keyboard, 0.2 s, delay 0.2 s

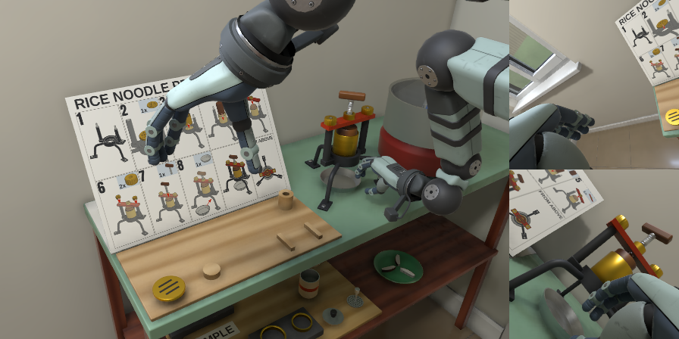R 259 539 844, -31 77 57, -36 -64 68, 27, tips 12 19 104, 20 58 105, 5 59 105, -8 34 53. L -43 227 401, 0 100 0, 95 0 -32, 81, tips 13 10 103, 18 -89 104, 3 -89 105, -11 -90 102. Base. Camera 582, 1 52 86, 100 -2 0

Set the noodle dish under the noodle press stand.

R> d3 r6 s6 z13 ring 0 0 1
